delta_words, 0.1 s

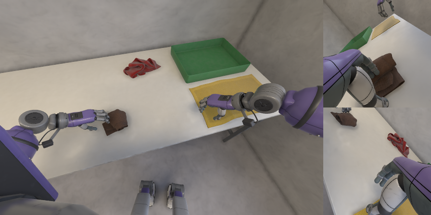R 217 463 256, 0 100 0, -76 0 64, 51, tips 15 14 124, 21 80 125, 4 80 125, -12 80 121. L -298 524 228, 23 97 13, -85 26 -46, 56, tips 15 -11 124, 21 -82 126, 4 -83 125, -13 -83 121. Base. Head 5 58. Camera 565, 0 85 53, 100 0 0

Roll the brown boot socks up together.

R close 1t500500500i500500500m500500500r500500500 L up 2 tipleft 1 open 1t500500500i500500500m500500499r500500500
